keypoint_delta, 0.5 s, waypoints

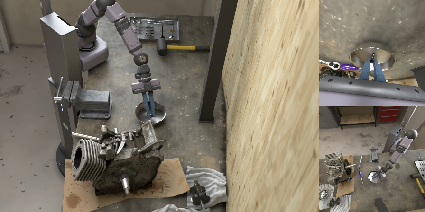R 20 1472 1340, 20 77 -61, 95 0 32, 13. Camera 1504, 3 72 69, 100 -4 0

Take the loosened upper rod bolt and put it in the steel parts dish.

R501499500487501496511501505
